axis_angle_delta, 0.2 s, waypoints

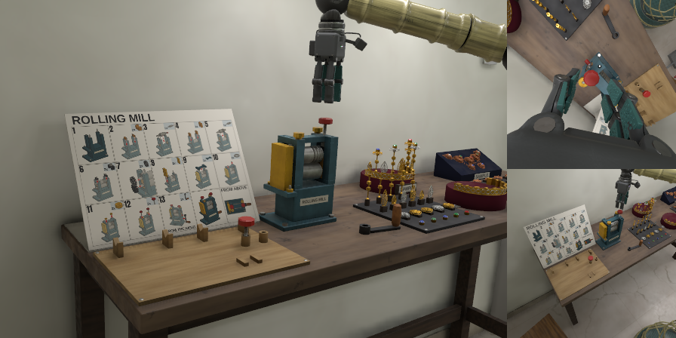R 707 -527 306, 0 0 -100, 4 100 0, 50. Base. Camera 369 740 400, 37 -90 -22, -92 -39 4

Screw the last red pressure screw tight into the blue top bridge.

position: 0.2 1.1 1.7; rotation: 0.00 0.01 1.00 5.6; gripper: 5.9
base: 0.0 0.0 0.0
